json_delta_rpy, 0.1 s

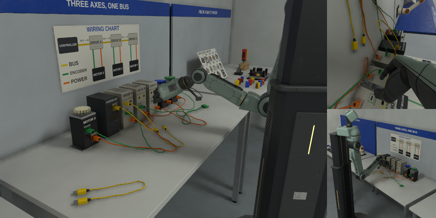R 270 571 122, 70 47 -54, -60 80 -8, 18, tips 20 30 149, 20 82 150, 8 52 89, -13 48 79. Base. Camera -1031 438 521, 94 8 -32, 9 -100 0

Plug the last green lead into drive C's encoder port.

{"arm": {"position": {"x": 16.2, "y": -16.7, "z": -1.0}, "rotation": {"roll": -0.7, "pitch": 0.8, "yaw": -7.3}, "grip": 0.15}}
